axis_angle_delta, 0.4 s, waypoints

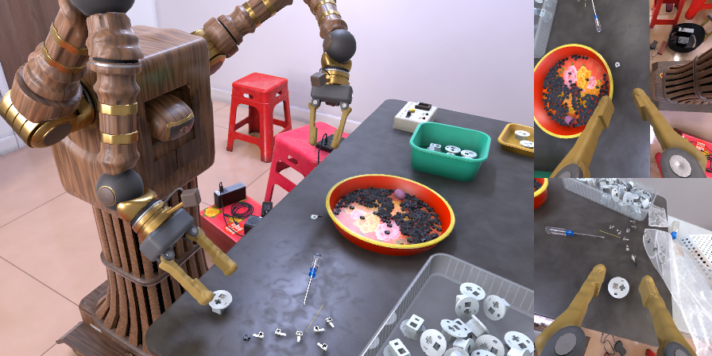R 463 -272 59, 81 7 -58, 8 -100 0, 54. L 453 141 129, 14 -51 -85, -97 -25 -1, 32. Camera 792 -654 557, -44 73 -53, 85 53 1

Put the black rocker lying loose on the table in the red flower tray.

right position: 0.0 0.0 0.0; rotation: -0.36 -0.82 -0.46 0.1
left position: -1.4 4.6 0.4; rotation: 0.74 0.67 -0.04 0.5
